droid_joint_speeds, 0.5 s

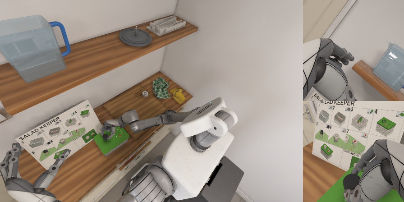R joints 31 12 -57 115 18 -68 74, 487 176 166, -19 58 -79, 95 31 0, 17, tips 15 28 134, 17 73 135, 7 48 68, -11 46 60. L joints 8 57 75 136 -98 86 -93, 362 411 635, 77 -62 -15, -64 -73 -24, 104, tips 9 10 133, 25 -112 135, 6 -113 135, -11 -113 131. Torso joints 886. Base. Camera 91 331 1083, 35 -52 -78, -70 -70 15

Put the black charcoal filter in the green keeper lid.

[-0.02, 0.01, -0.01, -0.03, 0.02, 0.05, -0.03, 0.99, 0.000, 0.000, 0.000, 0.000, 0.000, 0.000, 0.000, 0.000, 0.000, 0.000, 0.000, 0.000, 0.00, 0.00, 0.00, 0.00, 0.00, 0.00, 0.00, 0.00, 0.000, 0.000, 0.000, 0.000, 0.000, 0.000, 0.000, 0.000, 0.000, 0.000, 0.000, 0.000, 0.000, 0.000, 0.000, 0.000]
